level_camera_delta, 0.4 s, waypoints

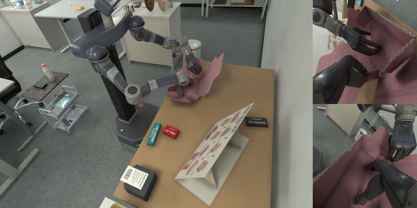R 84 899 971, 2 100 2, 32 -2 95, 96, tips 15 -10 123, 21 104 125, 4 105 125, -13 106 121, -28 104 102. L 182 839 1077, 58 81 -6, 17 -5 98, 0, tips 12 -41 123, 19 -53 126, 4 -54 124, -12 -47 122, -28 -49 109. Base. Camera 1694, -10 72 69, 99 13 0

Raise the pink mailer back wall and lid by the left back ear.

R500516500494500504500t501504501i500501499m497508501r500500500l500500500 L474517495504478479500t509470485i500521490m500509496r500499500l500499500 B500500500
